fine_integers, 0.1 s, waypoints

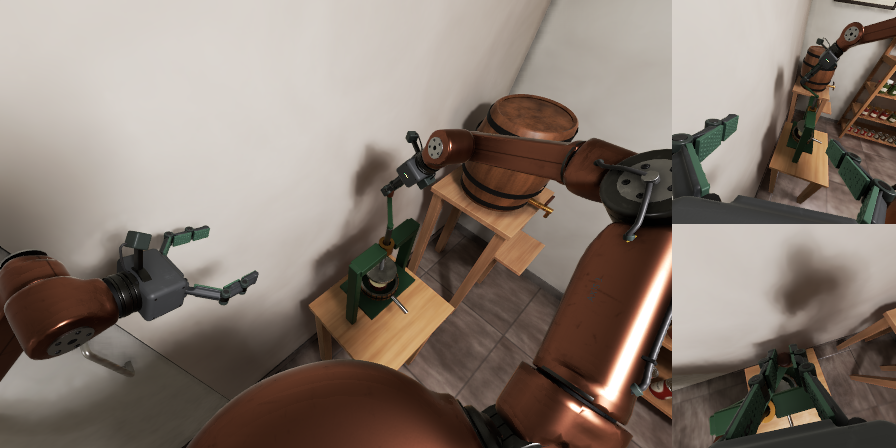R 657 -363 1241, 48 19 -85, 37 -93 0, 22. L 442 88 1374, 53 -70 -47, -83 -55 -11, 138. Camera 64 -23 1863, 62 -17 -77, -27 -96 0
65673,-36295,124077,-28803,-5550,-8086,2155,44246,8801,137371,20772,-11996,13231,13800

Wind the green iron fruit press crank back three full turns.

63937,-26767,124136,-28615,-5428,-8224,1513,44031,8919,137421,20740,-11994,13253,13800
